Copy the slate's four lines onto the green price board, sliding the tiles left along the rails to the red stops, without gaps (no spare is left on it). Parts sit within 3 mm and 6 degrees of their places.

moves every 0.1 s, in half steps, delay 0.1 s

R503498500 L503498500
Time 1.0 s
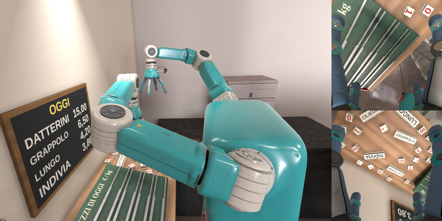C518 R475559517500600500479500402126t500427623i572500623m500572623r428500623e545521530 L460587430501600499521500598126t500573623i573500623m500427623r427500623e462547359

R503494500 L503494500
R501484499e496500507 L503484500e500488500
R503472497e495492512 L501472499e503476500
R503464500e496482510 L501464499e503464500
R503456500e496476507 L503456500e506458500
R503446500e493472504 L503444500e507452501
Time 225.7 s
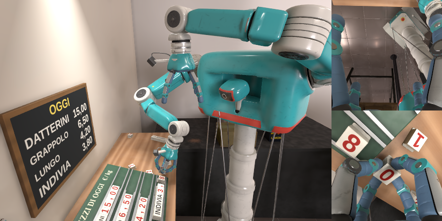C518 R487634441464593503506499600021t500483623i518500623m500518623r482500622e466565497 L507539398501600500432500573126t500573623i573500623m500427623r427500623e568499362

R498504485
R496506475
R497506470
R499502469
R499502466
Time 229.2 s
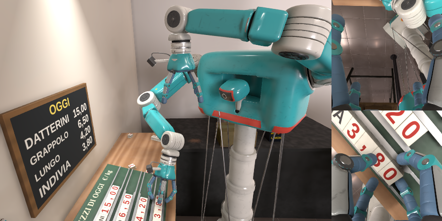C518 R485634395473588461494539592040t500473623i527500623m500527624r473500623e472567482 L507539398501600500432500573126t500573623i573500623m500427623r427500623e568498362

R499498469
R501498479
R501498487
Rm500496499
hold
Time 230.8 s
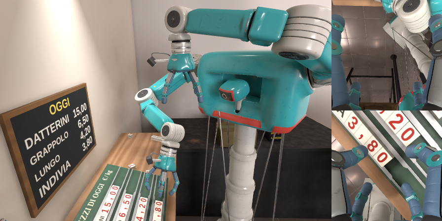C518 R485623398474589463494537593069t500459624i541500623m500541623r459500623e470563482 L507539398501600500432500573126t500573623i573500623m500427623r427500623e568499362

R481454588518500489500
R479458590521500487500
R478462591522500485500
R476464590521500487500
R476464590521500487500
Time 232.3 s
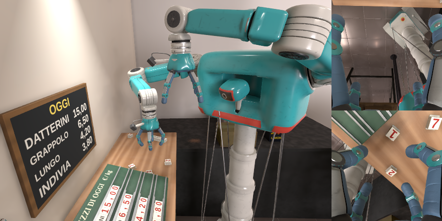C518 R475603446500600499499501600069t500459624i541500623m500541623r459500623e456540515 L507539398501600500432500573126t500573623i573500623m500427623r427500623e568498362

hold
hold
hold
hold
hold
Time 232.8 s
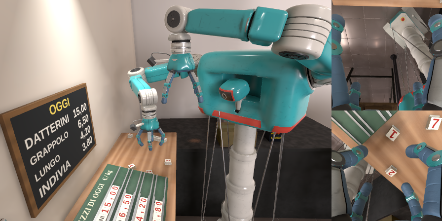C518 R475603446500600499499501600069t500459624i541500623m500541623r459500623e456540515 L507539398501600500432500573126t500573623i573500623m500427623r427500623e568498362

done
